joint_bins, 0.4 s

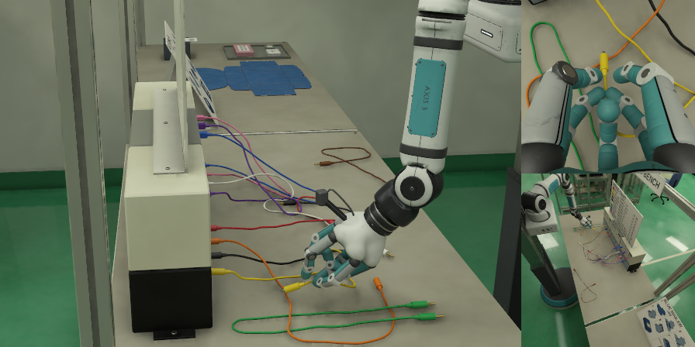R joints -50 77 94 -96 38 -51, 503 294 54, 60 -24 -77, -80 -31 -52, 18, tips 0 -24 147, 23 -8 147, 0 6 145, 13 -17 93, -11 -4 144. Torso joints 970. Base. Camera 771 1524 716, -12 -93 -35, -99 13 0

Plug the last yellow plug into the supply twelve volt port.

114 132 137 138 132 149 29 128 128 128 128 128 128 128 128 128 128 128 128 128 128 128 128 128 128 128
